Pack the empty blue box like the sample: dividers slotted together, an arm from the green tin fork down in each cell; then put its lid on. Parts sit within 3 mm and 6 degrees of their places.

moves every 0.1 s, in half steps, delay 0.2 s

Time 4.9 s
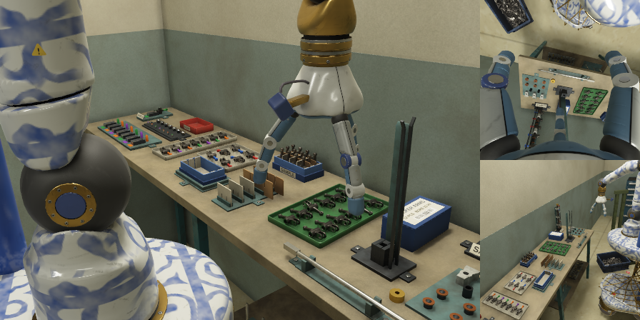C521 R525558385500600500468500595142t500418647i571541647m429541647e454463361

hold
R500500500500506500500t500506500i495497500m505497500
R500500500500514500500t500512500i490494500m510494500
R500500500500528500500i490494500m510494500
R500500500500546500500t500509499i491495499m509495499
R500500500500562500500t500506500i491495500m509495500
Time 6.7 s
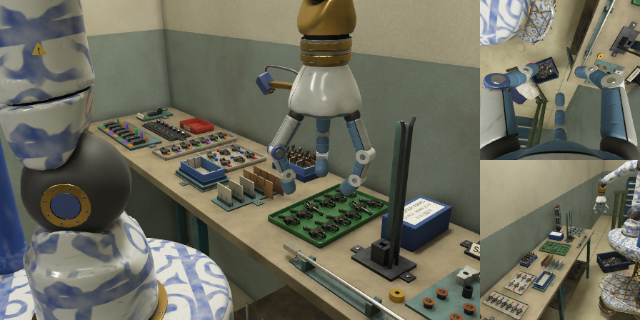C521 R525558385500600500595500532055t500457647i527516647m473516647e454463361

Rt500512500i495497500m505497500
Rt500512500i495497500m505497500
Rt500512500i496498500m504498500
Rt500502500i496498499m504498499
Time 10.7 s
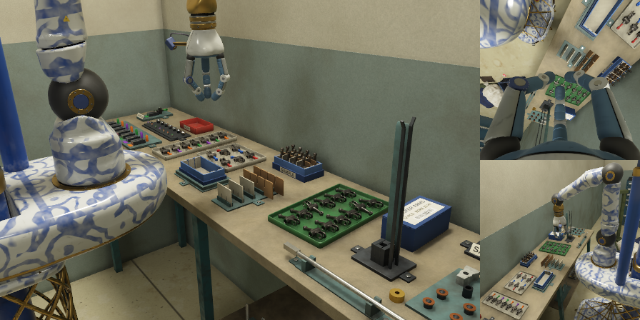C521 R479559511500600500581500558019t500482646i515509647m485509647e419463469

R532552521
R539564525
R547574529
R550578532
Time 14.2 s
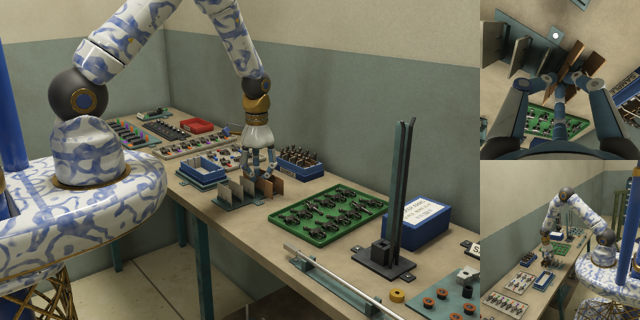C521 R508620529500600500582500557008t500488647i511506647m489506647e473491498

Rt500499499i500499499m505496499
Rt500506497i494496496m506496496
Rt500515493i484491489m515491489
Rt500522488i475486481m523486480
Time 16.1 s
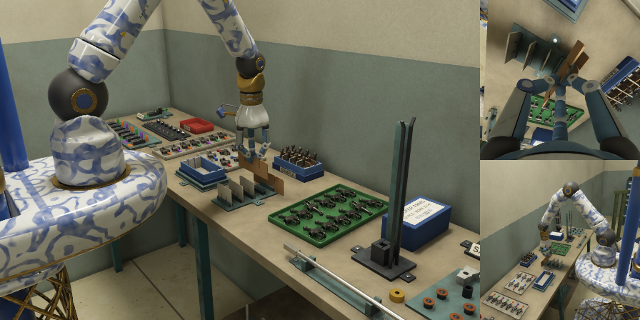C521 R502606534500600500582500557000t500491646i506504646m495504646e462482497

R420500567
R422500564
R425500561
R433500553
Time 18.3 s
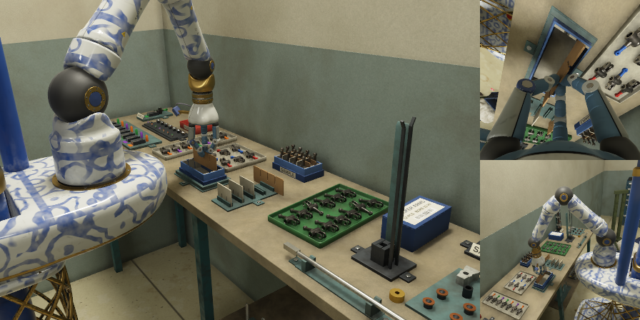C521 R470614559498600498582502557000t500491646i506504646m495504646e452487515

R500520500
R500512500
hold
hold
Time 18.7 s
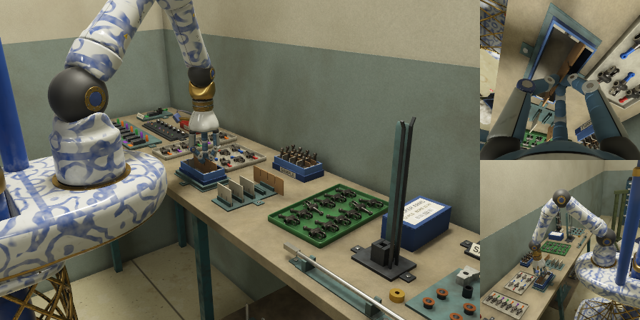C521 R470619559498600498582503557000t500491646i506504646m495504646e453489517

hold
Rt500511494i487492491m512492491
Rt500500499i499500500m501500500
Rt500499500i501500500m499500500
Rt500499500i501500500m499500500
Rt500499499i502500499m499501499
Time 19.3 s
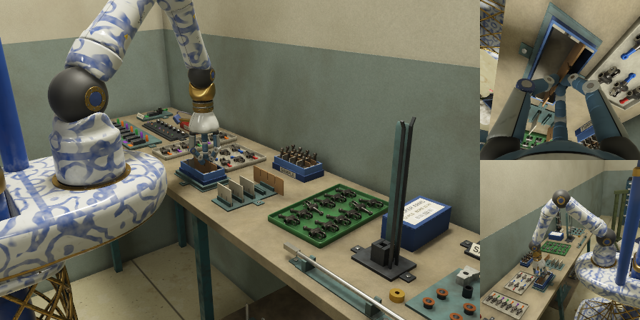C521 R470619559498600499582502557002t500489646i507505646m494505646e453489517

Rt500498499i502501499m498501499
Rt500493500i506503500m493503500
Rt500492501i507503501
Rt500496501m494502501
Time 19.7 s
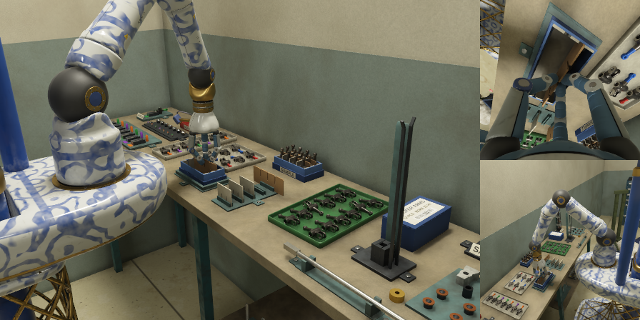C521 R470619559498600499582502557007t500486646i509506646m491506646e453489517

hold
hold
hold
hold
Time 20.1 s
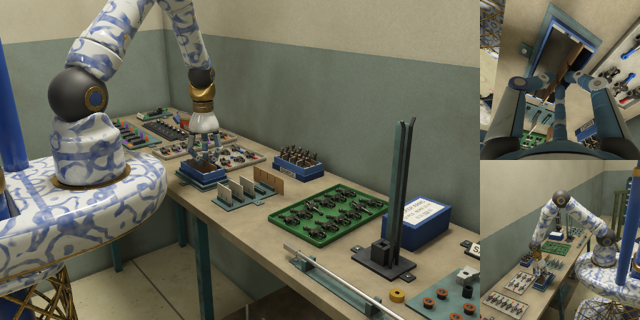C521 R470619559498600499582502557018t500482647i515508647m486508646e453489517

R503482497
R508466494
R525462485
R547470472
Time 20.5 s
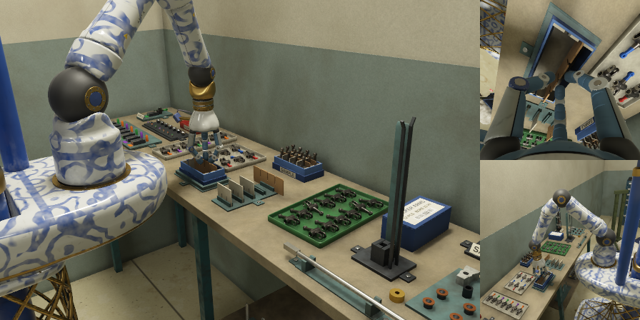C521 R470615559498600499582502557018t500482647i515508647m486508646e453487515

R572484460
R587494452
R594500448501500499500
R592500446
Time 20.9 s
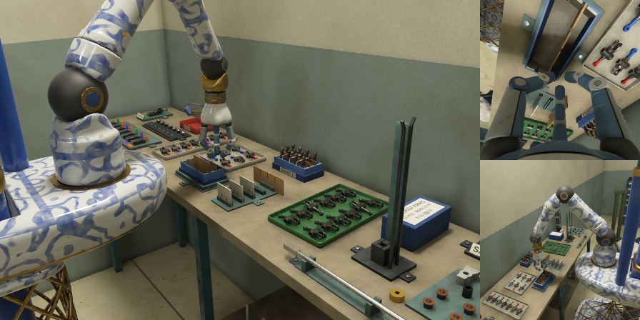C521 R484611551498600499582502557018t500482647i515508647m486508646e458486508

R592500446e546512461
R588500448500500497500e545514463
R580500454e537512469
R563500463501500499500e529512477
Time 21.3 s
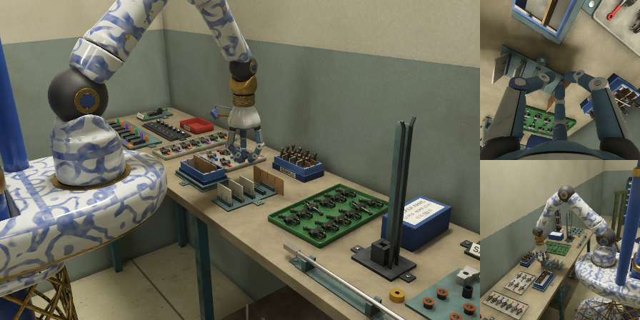C521 R504611540499600499582501557018t500482647i515508647m486508646e468488500

R544504475
R529508483
R514506494
hold
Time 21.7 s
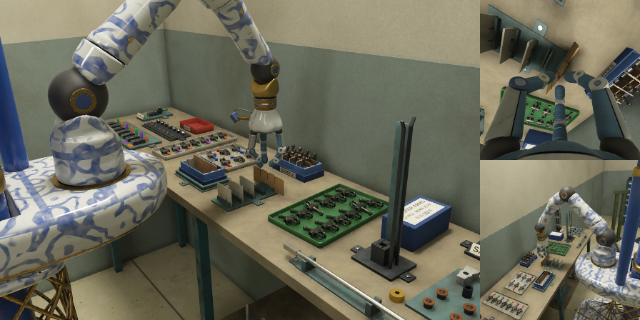C521 R515612534499600500582501557018t500482647i515508647m486508646e473490497

R500500500
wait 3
R499516501
R499532501
R499536501500498500500
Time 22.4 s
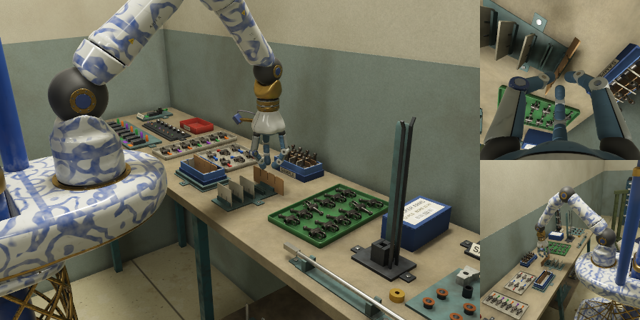C521 R515613534500600500582500557018t500482647i515508647m486508646e474491497

R499528499
R499516499
R500506500
hold
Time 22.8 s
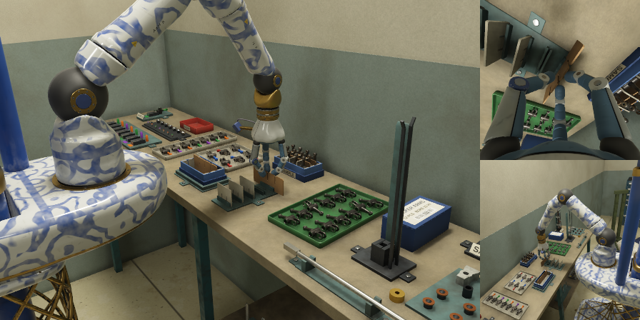C521 R515620534500600500582500558018t500482647i515508647m486508646e476495499

hold
Rt500503500i497499500m502499500
Rt500505500i495497500m504498500
Rt500505500
Rt500505500i495497500m504498500
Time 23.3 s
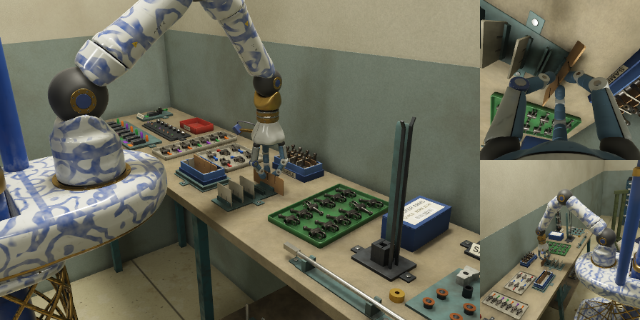C521 R515620534500600500582500558014t500485647i513508647m487508647e476495499

Rt500505500i495497500m504498500
Rt500505500i495497500m504497500
Rt500500499i494497500m505497500
Rt500505497i494496496m505497497
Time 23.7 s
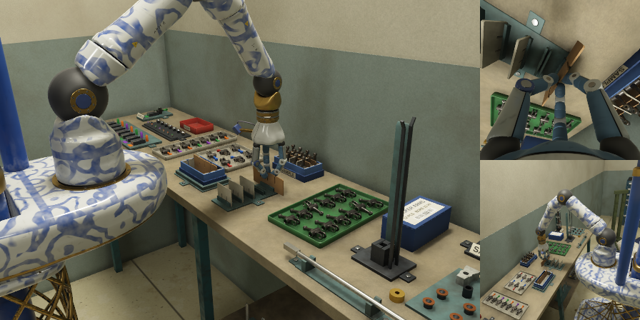C521 R515620534500600500582500558005t500490647i508505648m491506647e476495499

Rt500513493i485490489m514491490
Rt500521488i478486481m522487482
Rt500522487i477485480m523486481
hold
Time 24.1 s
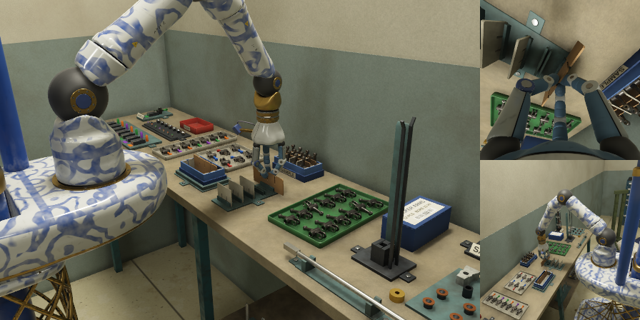C521 R515620534500600500582500558000t500491646i505504646m494504646e476495499

Rm523486481
hold
Ri478484480
R500496500
R500482500
R500464500
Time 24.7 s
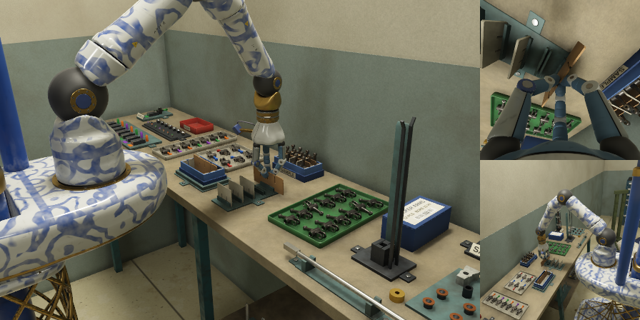C521 R515620534500600500582500558000t500492646i505504646m494504645e476495499

R500446500
R496438502
R472446513
R442460525
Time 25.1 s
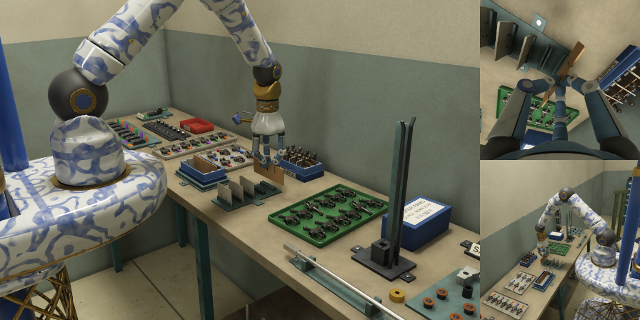C521 R515610534500600500582500558000t500492646i505504646m494504645e472489496

R417478538
R404492543i478483481
R399498546
R399498546500500500500
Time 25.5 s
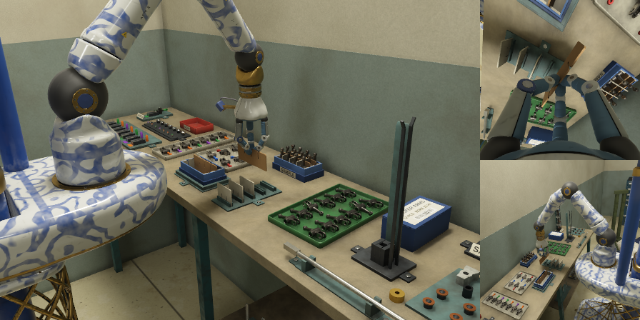C521 R499604541500600500582500558000t500492646i505504646m494504645e462483499

R399496546
R400496544
R413498539
R428500532500500500500
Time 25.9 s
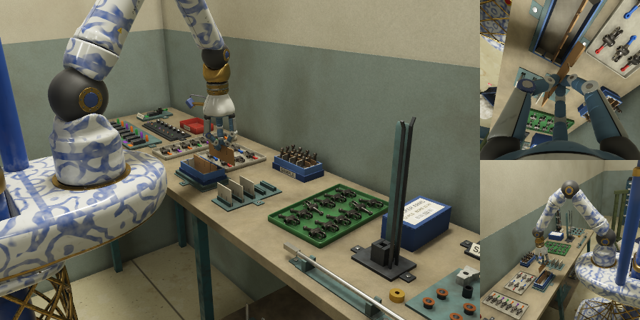C521 R477604551501600500582500558000t500492646i505504646m494504645e452479504

R450506522
R469508513
R486506506t499520487i479482481
hold
